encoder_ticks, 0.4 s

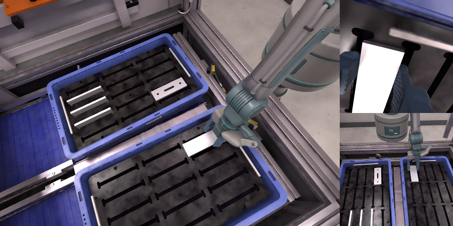R joints -16 53 103 14 12 4, 593 174 828, 18 10 -98, 1 99 11, 50. Torso joints 261. Camera 794 254 1460, -14 -38 -91, -90 44 -4
1867,2651,3222,2206,2189,2094,50,261

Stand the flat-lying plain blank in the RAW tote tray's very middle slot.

1869,2602,3235,2194,2226,2113,40,261
